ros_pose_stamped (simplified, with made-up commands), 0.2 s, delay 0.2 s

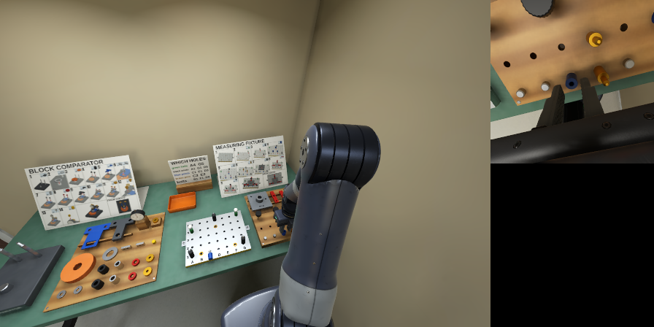R 355 -136 44, 0 0 -100, 1 -100 0, 26. Base. Camera 24 131 706, 76 -20 -61, -25 -97 0
pose: {position: {x: 0.3551, y: -0.1364, z: 0.0437}, orientation: {x: -1.000, y: -0.003, z: 0.001, w: 0.000}}
gripper: {position: 0.0255}
base: {forward: 0.0000, left: 0.0000, turn_left: 0.000}

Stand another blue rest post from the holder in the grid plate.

pose: {position: {x: 0.3563, y: -0.1363, z: 0.0184}, orientation: {x: -1.000, y: -0.003, z: 0.002, w: 0.000}}
base: {forward: 0.0002, left: 0.0000, turn_left: 0.000}
